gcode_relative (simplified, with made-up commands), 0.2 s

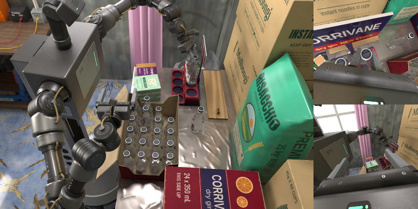R 328 -157 552, -11 99 -7, 99 12 11, 110. L 589 401 294, 60 -22 -77, -35 -94 0, 29. Base. Camera 585 -768 1279, -11 62 -78, 98 20 1

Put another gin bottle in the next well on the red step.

T2 G91 G1 X0.3 Y0.5 Z-4.7 A0.0 B0.0 C0.0 S0.0
